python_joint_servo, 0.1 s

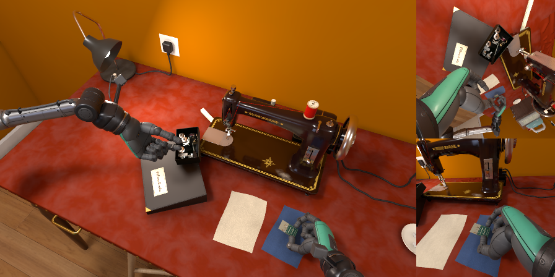R joints 54 57 -1 52 96 -76 -14, 615 -521 28, 10 67 -74, 99 -10 5, 13, tips 17 27 107, 18 65 108, 6 44 65, -10 43 58, -22 42 52. L joints 116 13 -83 74 102 -55 159, 637 -183 201, 21 -97 -14, -8 -16 98, 10, tips 15 -29 124, 16 -64 126, 6 -43 74, -10 -40 66, -21 -39 60. Torso joints 96. Camera 266 -450 779, 57 27 -78, 42 -91 -1
right.servo_j([0.951, 0.995, -0.021, 0.909, 1.684, -1.325, -0.243])
right.gripper.move(0.013)
right.move_thumb(0.017, 0.027, 0.107)
right.move_index(0.018, 0.065, 0.108)
right.move_middle(0.006, 0.044, 0.065)
right.move_ring(-0.010, 0.043, 0.058)
right.move_little(-0.022, 0.042, 0.052)
left.servo_j([2.025, 0.224, -1.450, 1.296, 1.788, -0.967, 2.771])
left.gripper.move(0.010)
left.move_thumb(0.015, -0.029, 0.124)
left.move_index(0.016, -0.064, 0.126)
left.move_middle(0.006, -0.043, 0.074)
left.move_ring(-0.010, -0.040, 0.066)
left.move_little(-0.021, -0.039, 0.060)
torso.move(0.096)

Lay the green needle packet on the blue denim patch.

right.servo_j([0.963, 0.991, -0.030, 0.888, 1.676, -1.330, -0.260])
right.gripper.move(0.000)
right.move_thumb(0.017, 0.030, 0.105)
right.move_index(0.018, 0.060, 0.106)
right.move_ring(-0.010, 0.042, 0.058)
right.move_little(-0.021, 0.041, 0.053)
left.servo_j([2.025, 0.225, -1.450, 1.297, 1.788, -0.966, 2.771])
left.move_index(0.015, -0.064, 0.126)
left.move_ring(-0.010, -0.041, 0.066)
left.move_little(-0.021, -0.039, 0.059)
